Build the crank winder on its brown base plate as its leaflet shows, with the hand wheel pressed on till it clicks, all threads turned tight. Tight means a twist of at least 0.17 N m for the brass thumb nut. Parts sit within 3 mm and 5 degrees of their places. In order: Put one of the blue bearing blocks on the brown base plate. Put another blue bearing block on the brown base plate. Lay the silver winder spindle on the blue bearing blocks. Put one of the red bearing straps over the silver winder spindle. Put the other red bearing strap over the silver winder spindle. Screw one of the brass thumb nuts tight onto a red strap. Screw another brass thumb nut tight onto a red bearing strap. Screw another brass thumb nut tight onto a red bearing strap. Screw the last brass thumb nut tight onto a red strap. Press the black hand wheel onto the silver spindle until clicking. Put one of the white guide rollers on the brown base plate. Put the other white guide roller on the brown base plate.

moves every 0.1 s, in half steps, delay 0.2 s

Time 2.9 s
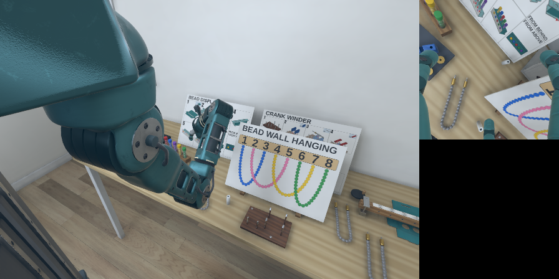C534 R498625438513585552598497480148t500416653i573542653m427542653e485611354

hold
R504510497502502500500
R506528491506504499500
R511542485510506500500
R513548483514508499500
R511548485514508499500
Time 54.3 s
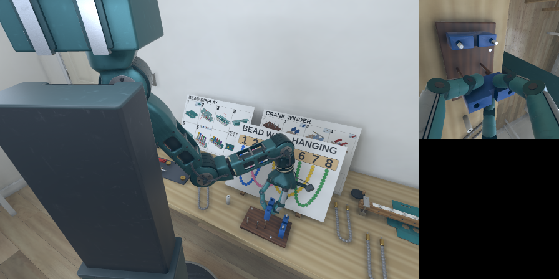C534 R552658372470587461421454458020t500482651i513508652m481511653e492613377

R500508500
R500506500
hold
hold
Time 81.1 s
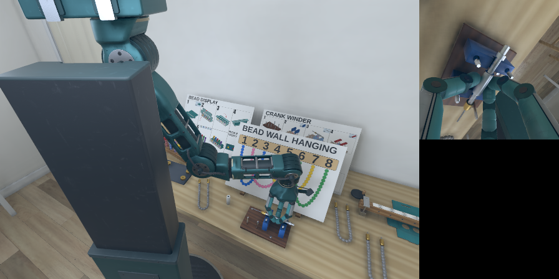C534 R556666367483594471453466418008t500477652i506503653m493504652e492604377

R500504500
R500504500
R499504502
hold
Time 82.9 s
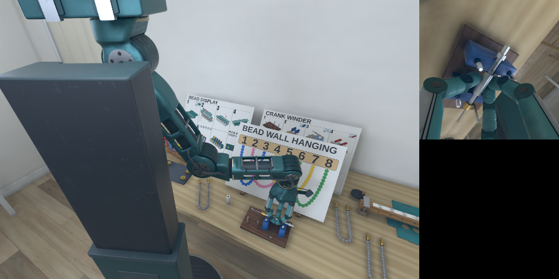C534 R556667368483594471453466418008t500477652i506503653m493504652e492603377

R498470499
R496484495
hold
hold
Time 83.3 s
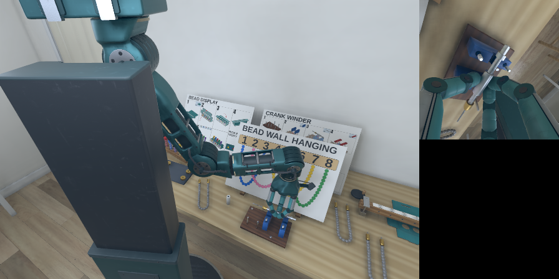C534 R557660369484594471453467418008t500477652i506503653m493504652e493603378

R500498500499500502500
hold
hold
Ri488493493
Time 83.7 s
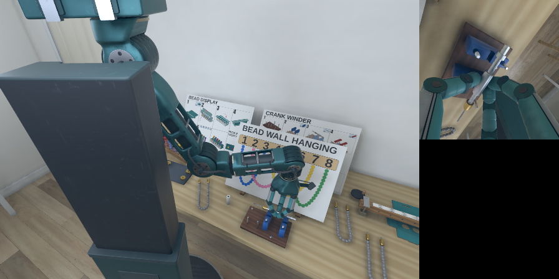C534 R557660369483594471454466418008t500477652i506503653m493504652e493603378

Rt500498501i498499499m500500499
Rt500475506i518511506m480511507
Rt500455505i545526507m454527507
Rt500447499i561535501m443533501
Rt500466496m453527495
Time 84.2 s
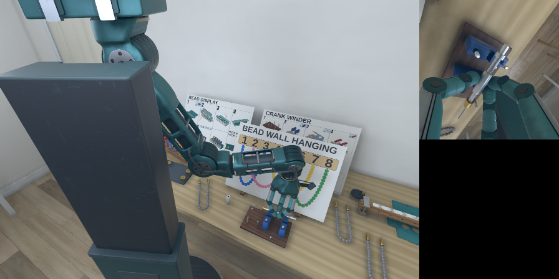C534 R557660369483594471454466418016t500471654i508504654m490506653e493603378

Rt500481495m471517492
Rt500491497i514508494m486508495
Rt500495499
hold
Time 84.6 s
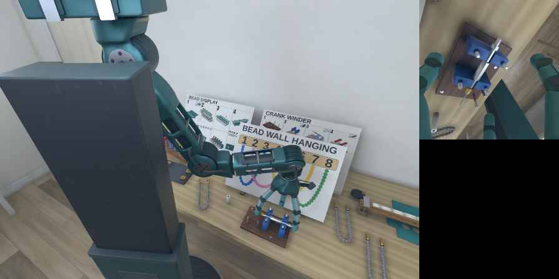C534 R557660369483594471454466418138t500421654i565538656m433539655e493603378

Rt500498500
R501496503
R506468506t500501500
R513436510499498497500t500504500i497498500m503498500
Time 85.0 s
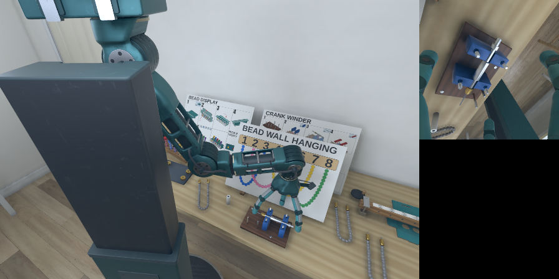C534 R557660369483594471454466418148t500415653i572542653m428542652e493603378

R529412511497490489500t500510500i493496500m507496500
R543402510493484481500t500511500i490494500m510494500
R556400509490476475500t500510500i490494500m510494500
R563400509487472468500t500508500i490494500m510494500
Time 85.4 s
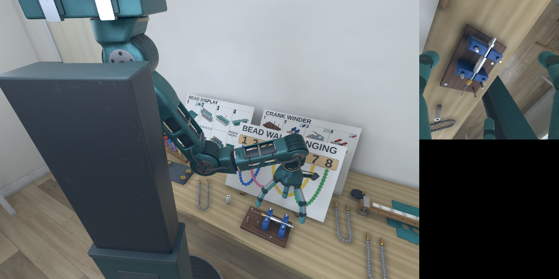C534 R560648370487594469455467417144t500419653i569540653m431540653e495602378

R564400511485470467500t500506500i490494500m510494500
R561398515483472466500t500505500i490494500m510494500
R556394516483472466500t500506500i490494500m510494500
R549392519483472463500t500507499i490494500m510494500
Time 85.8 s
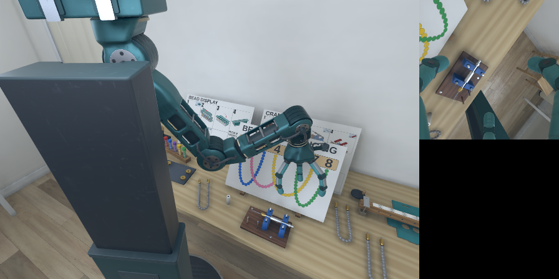C534 R573627372514591461464468412116t500431653i557533653m443533653e500599380

R542390519482472465500t500508499i490494500m510494500
R536388522482474465500t500509499i490494498m510494498
R528386522482476465500t500509500i490494494m510494494
R522386525482476465500t500509500i490494489m510494489
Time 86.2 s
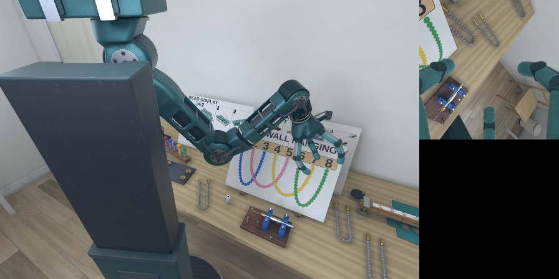C534 R585604376544578456474465410093t500440652i545526653m455526653e505596383

R515386528481476467500t500509500i489494486m511494486
R509386534479476466500t500512495i490495490m509495490
R501388543479474466500t500512491i496498494m503498494
R496394552477472465500t500511488i497498498m503498498
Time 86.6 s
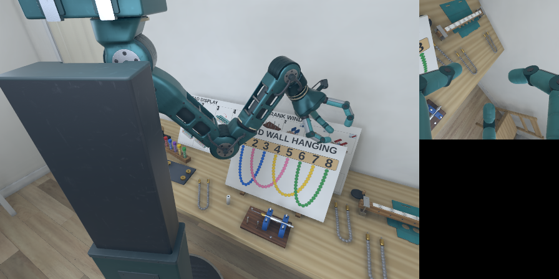C534 R591579381569558457481458411064t500451652i531518642m469518642e509592386

R491402563476470466500t500512488
R486408576475468468500t500507498i497498499m503498499
R479418583473466471500t500497503i499500500m501500500
R474426590473464471500t500499499
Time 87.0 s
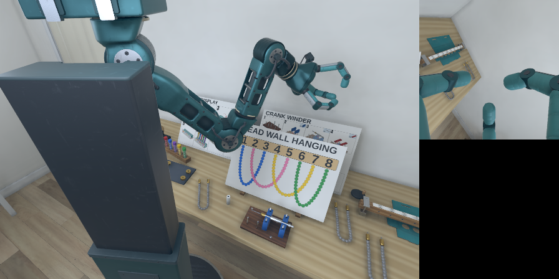C534 R591559390587535464486449415048t500464642i526515637m474515636e512589392

R470436597474464474500t500502495
R465446601475464475500t500505495
R461456603475464475500t500501499i498499499m502499499
R458462606474464477500t500501500i495497498m505497498
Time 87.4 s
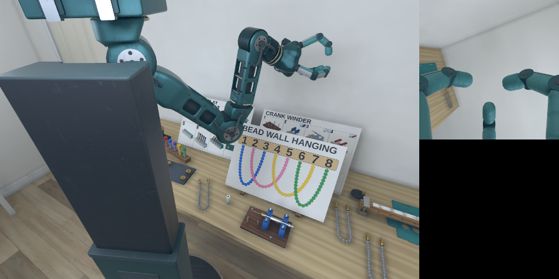C534 R587541408598510484494436423043t500467640i525514636m475514636e512587400

R453470605476464478500t500501500i501500500m499500500
R450474603476464478500m498501501
R445478603474464477500
R443480603473464479500
